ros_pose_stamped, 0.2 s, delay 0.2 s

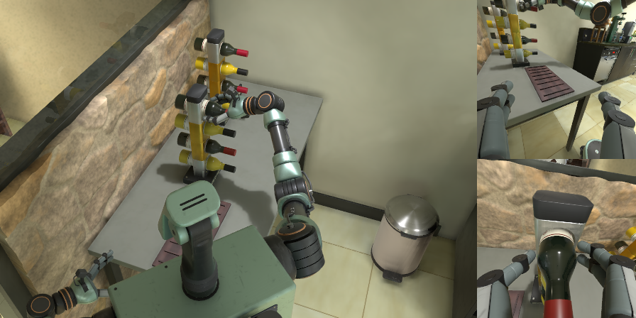R 769 -358 341, 73 55 -40, 65 -74 17, 64, tips 0 -41 145, 12 40 146, -12 40 147. L 442 107 134, 19 -96 -19, -98 -20 1, 126, tips 0 75 145, 12 -74 147, -12 -74 147. Base. Camera -384 153 1327, 63 -34 -70, -47 -88 0
right_pose: {position: {x: 0.7693, y: -0.3579, z: 0.3413}, orientation: {x: -0.767, y: -0.338, z: -0.532, w: 0.123}}
right_gripper: {position: 0.0640}
right_thumb: {thumb_x: 0.0000, thumb_y: -0.0412, thumb_z: 0.1449}
right_index: {index_x: 0.0115, index_y: 0.0398, index_z: 0.1465}
right_middle: {middle_x: -0.0115, middle_y: 0.0401, middle_z: 0.1467}
left_pose: {position: {x: 0.4421, y: 0.1067, z: 0.1336}, orientation: {x: 0.601, y: -0.485, z: 0.489, w: 0.405}}
left_gripper: {position: 0.1261}
left_thumb: {thumb_x: 0.0000, thumb_y: 0.0751, thumb_z: 0.1454}
left_index: {index_x: 0.0115, index_y: -0.0741, index_z: 0.1465}
left_middle: {middle_x: -0.0115, middle_y: -0.0741, middle_z: 0.1465}
base: {forward: 0.0000, left: 0.0000, turn_left: 0.000}

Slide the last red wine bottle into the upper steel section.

right_pose: {position: {x: 0.7608, y: -0.3662, z: 0.3350}, orientation: {x: -0.761, y: -0.334, z: -0.543, w: 0.126}}
right_gripper: {position: 0.0642}
right_thumb: {thumb_x: 0.0000, thumb_y: -0.0420, thumb_z: 0.1449}
right_index: {index_x: 0.0115, index_y: 0.0401, index_z: 0.1464}
right_middle: {middle_x: -0.0115, middle_y: 0.0400, middle_z: 0.1468}
left_pose: {position: {x: 0.4419, y: 0.1065, z: 0.1338}, orientation: {x: 0.601, y: -0.485, z: 0.489, w: 0.405}}
base: {forward: 0.0000, left: -0.0001, turn_left: 0.000}
